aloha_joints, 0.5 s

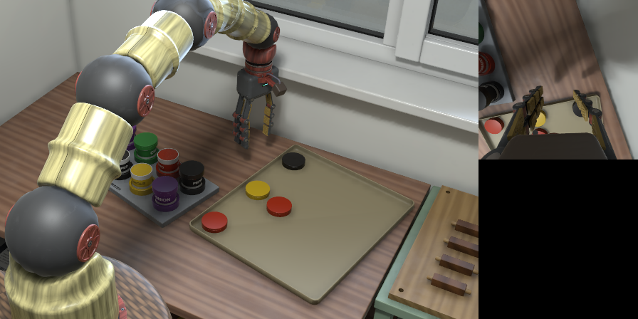R joints -22 56 18 49 1 58 -63, 758 293 87, -2 0 -100, 100 -10 -2, 68. Torso joints 282. Base. Camera -318 -706 1117, 57 56 -60, 71 -70 2
[-0.379, 0.978, 0.314, 0.850, 0.009, 1.010, -1.101, 0.51, 0.282, 0.000, 0.000, 0.000]

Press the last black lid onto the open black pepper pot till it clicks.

[-0.270, 1.158, 0.233, 0.685, -0.005, 1.071, -1.380, 0.51, 0.282, 0.000, 0.000, 0.000]
